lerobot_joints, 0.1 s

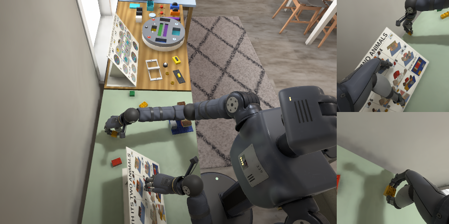R joints 19 31 -3 84 15 -68 26, 590 -437 49, 0 0 -100, 91 -42 0, 26, tips 15 26 124, 24 68 125, 6 67 125, -10 40 61, -21 39 55. L joints 42 10 -57 121 24 -99 37, 421 -60 201, 0 0 -100, -82 57 0, 96, tips 15 12 123, 21 -106 124, 4 -106 125, -13 -107 122, -28 -104 102. Torso joints 740. Base. Camera 533 179 1159, -20 -52 -83, -96 25 8
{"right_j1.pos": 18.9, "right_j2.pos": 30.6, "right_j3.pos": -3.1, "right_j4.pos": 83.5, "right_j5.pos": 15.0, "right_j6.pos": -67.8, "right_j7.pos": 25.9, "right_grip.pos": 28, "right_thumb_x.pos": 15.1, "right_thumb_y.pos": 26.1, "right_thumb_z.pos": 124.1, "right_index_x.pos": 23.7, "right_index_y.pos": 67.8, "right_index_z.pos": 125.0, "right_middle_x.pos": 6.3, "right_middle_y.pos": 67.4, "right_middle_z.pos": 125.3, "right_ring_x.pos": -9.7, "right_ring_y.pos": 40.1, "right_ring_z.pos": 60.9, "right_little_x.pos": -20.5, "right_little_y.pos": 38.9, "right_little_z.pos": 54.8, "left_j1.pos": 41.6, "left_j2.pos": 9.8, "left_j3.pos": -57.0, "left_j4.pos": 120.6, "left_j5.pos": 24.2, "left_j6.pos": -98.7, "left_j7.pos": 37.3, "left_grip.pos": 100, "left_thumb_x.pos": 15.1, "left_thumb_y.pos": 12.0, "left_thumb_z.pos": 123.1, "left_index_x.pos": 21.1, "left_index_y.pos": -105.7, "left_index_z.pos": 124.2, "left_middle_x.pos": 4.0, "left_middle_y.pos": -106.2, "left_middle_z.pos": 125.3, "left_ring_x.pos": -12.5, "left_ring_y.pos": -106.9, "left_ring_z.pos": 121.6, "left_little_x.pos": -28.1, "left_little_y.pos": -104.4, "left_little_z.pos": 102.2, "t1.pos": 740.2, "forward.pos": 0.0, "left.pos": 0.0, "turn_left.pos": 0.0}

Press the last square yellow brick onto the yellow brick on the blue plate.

{"right_j1.pos": 12.0, "right_j2.pos": 31.3, "right_j3.pos": 1.5, "right_j4.pos": 93.2, "right_j5.pos": 11.4, "right_j6.pos": -74.3, "right_j7.pos": 33.6, "right_grip.pos": 12, "right_thumb_x.pos": 16.4, "right_thumb_y.pos": 43.4, "right_thumb_z.pos": 119.3, "right_index_x.pos": 22.6, "right_index_y.pos": 59.2, "right_index_z.pos": 123.0, "right_middle_x.pos": 6.0, "right_middle_y.pos": 57.6, "right_middle_z.pos": 122.1, "right_ring_x.pos": -9.7, "right_ring_y.pos": 40.2, "right_ring_z.pos": 58.7, "right_little_x.pos": -20.6, "right_little_y.pos": 38.9, "right_little_z.pos": 53.1, "left_j1.pos": 41.6, "left_j2.pos": 9.8, "left_j3.pos": -56.9, "left_j4.pos": 120.5, "left_j5.pos": 24.2, "left_j6.pos": -98.6, "left_j7.pos": 37.2, "left_grip.pos": 100, "left_thumb_x.pos": 15.1, "left_thumb_y.pos": 12.0, "left_thumb_z.pos": 123.1, "left_index_x.pos": 21.1, "left_index_y.pos": -105.7, "left_index_z.pos": 124.2, "left_middle_x.pos": 4.0, "left_middle_y.pos": -106.2, "left_middle_z.pos": 125.3, "left_ring_x.pos": -12.5, "left_ring_y.pos": -106.9, "left_ring_z.pos": 121.6, "left_little_x.pos": -28.1, "left_little_y.pos": -104.4, "left_little_z.pos": 102.2, "t1.pos": 740.2, "forward.pos": 0.1, "left.pos": 0.0, "turn_left.pos": 0.0}
